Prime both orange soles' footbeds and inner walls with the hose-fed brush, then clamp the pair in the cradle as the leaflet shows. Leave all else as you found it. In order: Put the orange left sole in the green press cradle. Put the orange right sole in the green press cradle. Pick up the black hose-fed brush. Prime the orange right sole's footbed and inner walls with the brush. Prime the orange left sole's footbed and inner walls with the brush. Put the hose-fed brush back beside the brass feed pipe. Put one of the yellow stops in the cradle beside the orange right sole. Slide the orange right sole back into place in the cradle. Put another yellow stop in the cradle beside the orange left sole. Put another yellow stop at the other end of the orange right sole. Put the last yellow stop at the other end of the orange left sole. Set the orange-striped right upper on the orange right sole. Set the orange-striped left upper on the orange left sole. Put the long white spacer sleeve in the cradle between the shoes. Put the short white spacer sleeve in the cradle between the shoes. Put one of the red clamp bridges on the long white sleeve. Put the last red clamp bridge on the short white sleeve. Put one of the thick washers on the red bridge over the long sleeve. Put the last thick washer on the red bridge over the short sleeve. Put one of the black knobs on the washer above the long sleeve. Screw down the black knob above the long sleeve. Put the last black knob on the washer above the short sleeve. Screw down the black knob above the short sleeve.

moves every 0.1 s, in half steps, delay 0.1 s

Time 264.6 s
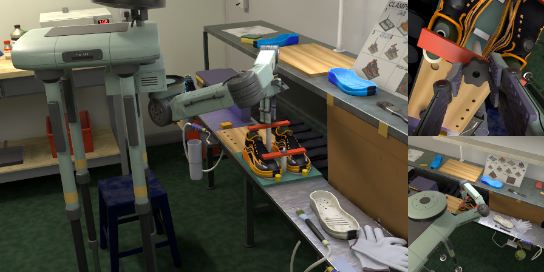C522 R554670698500600499426500432034e526615613

R499500503501516502500
R500500500500498500500
hold
hold
hold
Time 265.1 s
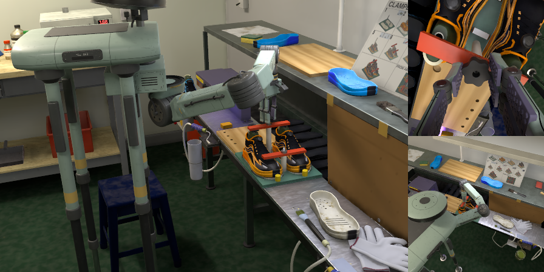C522 R554670698500600500424500435034e526615613

hold
R500500500500496500512
hold
hold
hold
hold
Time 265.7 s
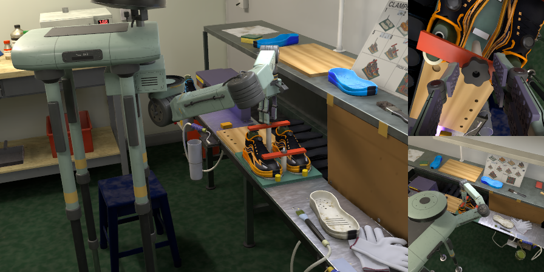C522 R554670698500600500425500434046e526615613

hold
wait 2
R498480501
R498464505500498500500
R491466516500486500500
R484480532500474500500
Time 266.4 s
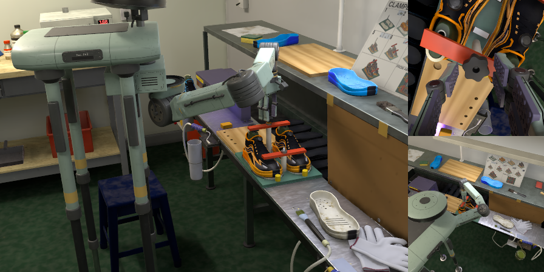C522 R554666698500600500425500434046e525613613

R478494543500466500500
R475498548500462500500
R476502545500464500500
R477504547500462500500
R480510550500462500500
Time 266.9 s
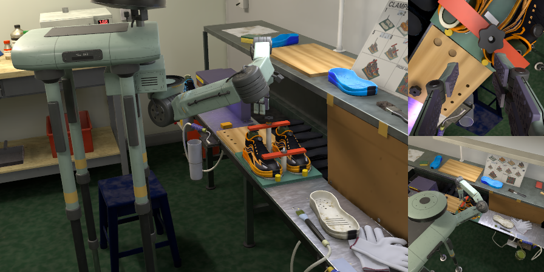C522 R549663709500600499447500415046e531613621

R485514551500462500500e533522543
R490518548500462500500e531524544
R495522549501462502500e529522543
R497524548501462502500
R496526546502462499500
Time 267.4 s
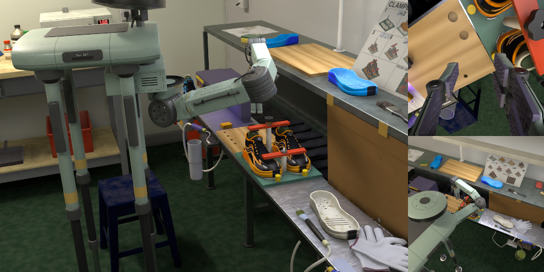C522 R545667722500600499480499402046e538617633

R498528546502462499500
R498526546500464500500
R498524546500462500500
R498524546502462499500
R497524544502462499500
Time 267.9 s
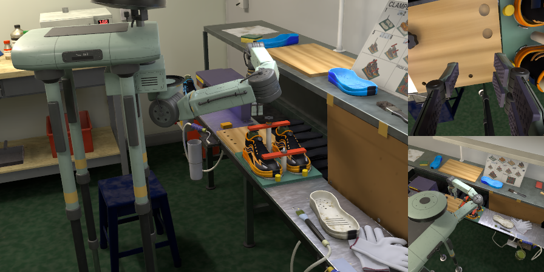C522 R545675735500600499518499402046e545623646

R499524543500464500500
R497524544500464500500
R498526546502462499500
R498526546502460499500
R499524543500462500500
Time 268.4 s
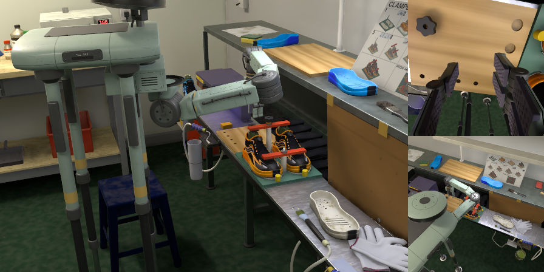C522 R544681746500600500547500412046e547627656

R497524544500464500500
R498526546502462499500
R498526546502462499500
R498526546500462500500
R499526548500462500500
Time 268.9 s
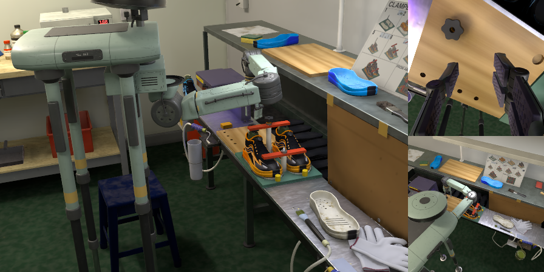C522 R544688758500600500576500435046e549632670

R497526548502462499500
R497526544502466499500
R498524539500472500500
R499524526500480500500
R500524513502490499500
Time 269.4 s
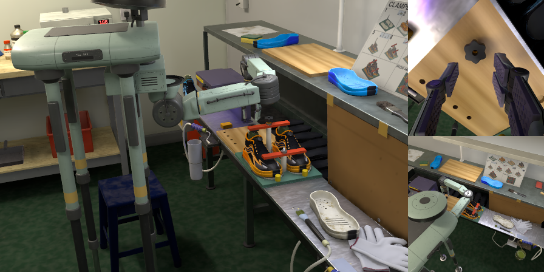C522 R543695770499600500592500461046e549636680

R501516504
hold
hold
hold
R502516499500498500500
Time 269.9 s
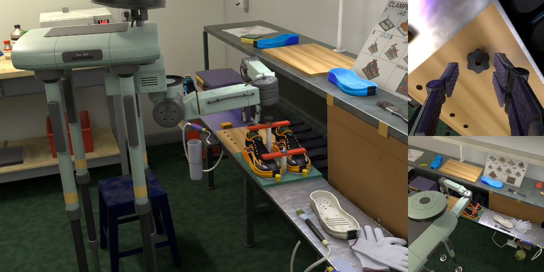C522 R543697771500600500593500463046e549638680

R506532500500496500500e502522499
R506540500e502526499
R502534499e501518502
R499522498e501514502
R500508500
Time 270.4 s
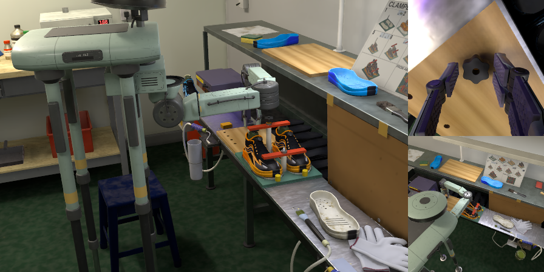C522 R544705771500600500594500465046e549643680

hold
R498500501500500500481
hold
hold
hold
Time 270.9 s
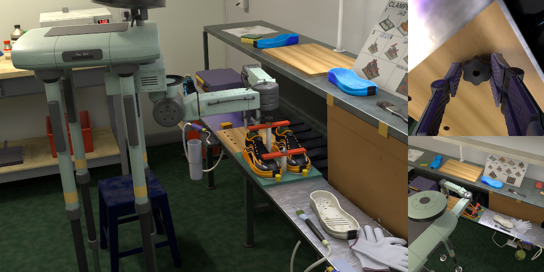C522 R544705771500600500594500465035e549643680

hold
hold
hold
R500500500500500500490
hold
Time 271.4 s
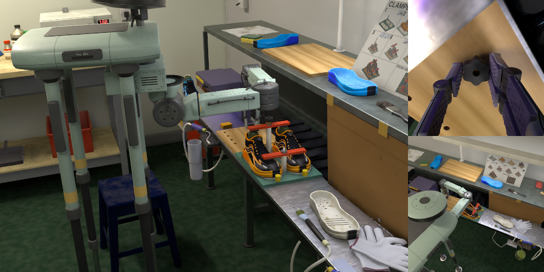C522 R544705771500600500594500465034e549643680

hold
hold
hold
R501480497
R501462491500496500500
R498456471500484500500
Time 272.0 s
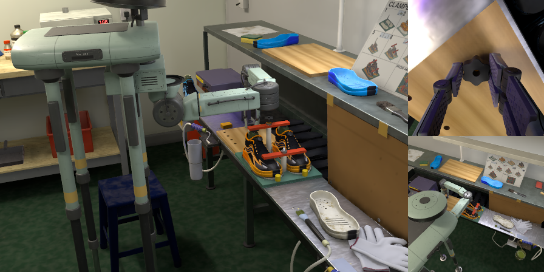C522 R544703771500600500594500465034e549641680

R496462450500474500500
R495466436500466500500
R495466429498462501500
R495466429498462501500
R495466429498462501500
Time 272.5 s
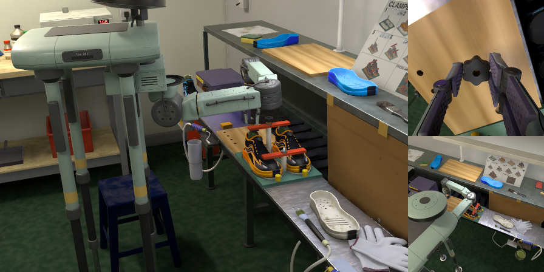C522 R543693756500600501600500491034e550636664

R496466431498460501500
R494468434498460501500
R496468433498462501500
R496466433500462500500
R494468434498460501500
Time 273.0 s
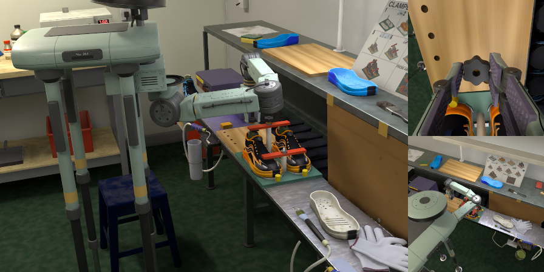C522 R541684738500600500596500526034e547634647

R495468436498460501500
R495468436498462501500e477478438
R495468436500462500500e471472434
R495468436500460500500e467470435
R496468438499462503500e464466439
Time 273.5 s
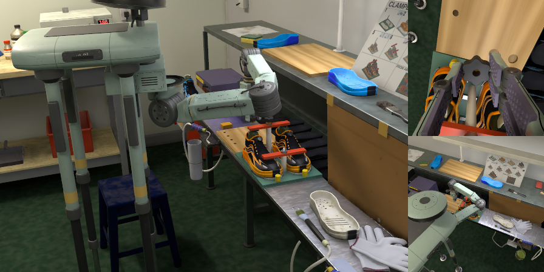C522 R540676721501600501581499559034e540629630

R497470435499462503500e463476441
R496468431498460501500e457476437
R495468429498460501500e453476437
R496466431498462501500e452480441
R496466431500462500500e446480441
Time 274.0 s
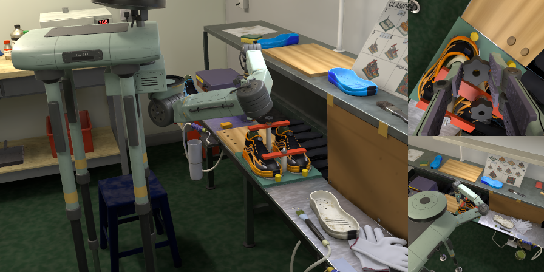C522 R539668705500600500558500581034e531623616

R495466429500460500500e442482443
R500472432498462501500e442480447
R510482434498462501500e446488454
R521496441498462501500e451490461
R532510448500460500500e465506468
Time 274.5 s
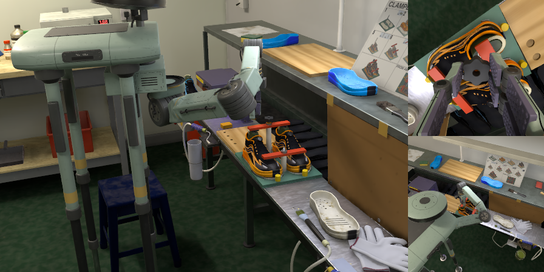C522 R539661687500600500527500596034e517619602

R542524452500460500500e476516477
R550532456500460500500e480512482
R555536458499460498500e486516486
R552536461499460498500e496526489
R551538459499462498500e492514490
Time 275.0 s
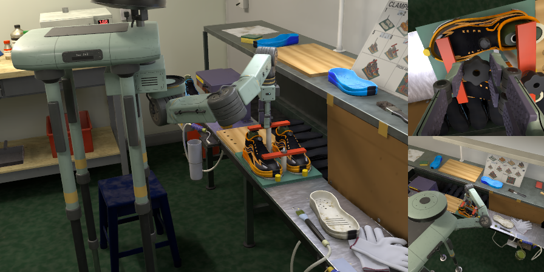C522 R550667675499600501491499600034e510622595

R553538459499462498500e490506491
R548532463499464498500e495512493
R542530469500470500500
R526532479500480500500
R512532491
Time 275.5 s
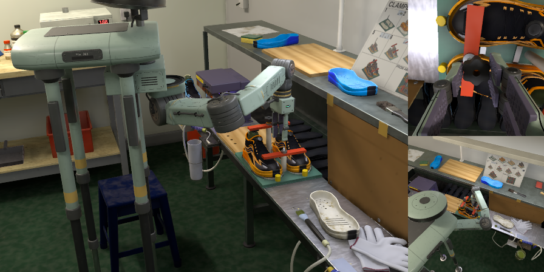C522 R563677664499600501458499591034e509629593

R501520497
R500506500499500498500
hold
hold
hold
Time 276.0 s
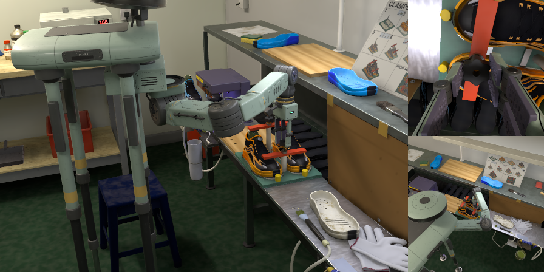C522 R564680664500600500456500590034e509630593

R500502500
R498506501
R498510501
R500510500
R500512500
R500510500
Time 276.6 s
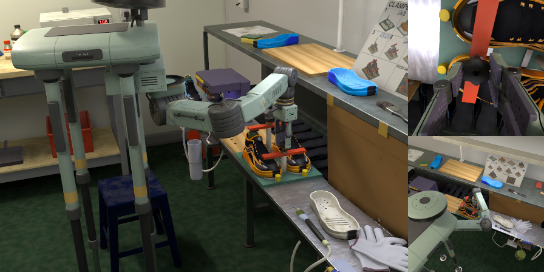C522 R564682664500600500456500590034e509631592

R500506500
hold
hold
R500502500500538500500
R500502500500578500500
R500502500500602500500
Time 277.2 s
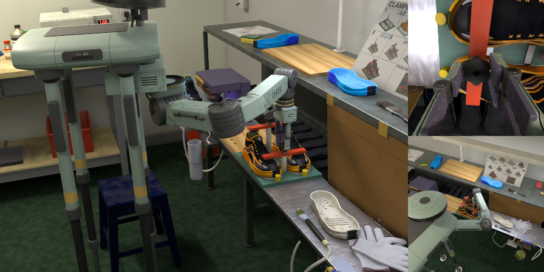C522 R564683664500600500473500596034e509631592

R500502500500610500500
R500502500500614500500
R500502500500616500500
R500502500500616500500
R500502500500616500500
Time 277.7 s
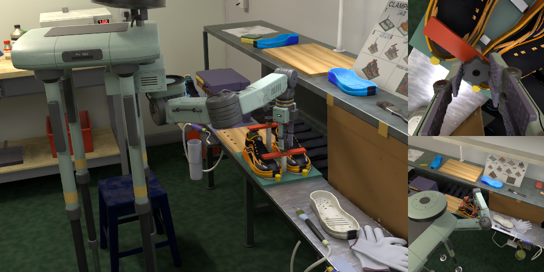C522 R564683664500600500567500575034e508624593

R500502500500614500500
R500502500500616500500
R500502500500612500500e500492504
R500502500500614500500
R500502500500616500500e500502500
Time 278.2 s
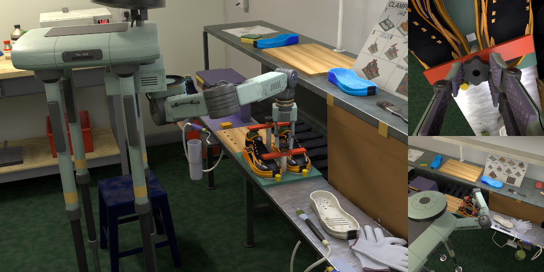C522 R564683664500600500596500472034e506617595

R500502500500616500500e502506499
R500502500500614500500
R500502500500614500500e502504499
R500502500500616500500e502504499
R500502500500616500500e501498502
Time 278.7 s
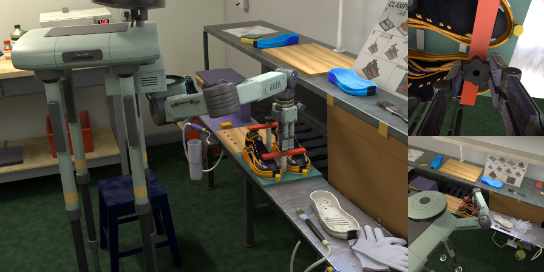C522 R564683664500600500525500403034e506617595

R500502500500616500500e502504499
R500502500500616500500
R500502500500616500500e504512499
R500502500500614500500e502508499
R500502500500614500500e500500500
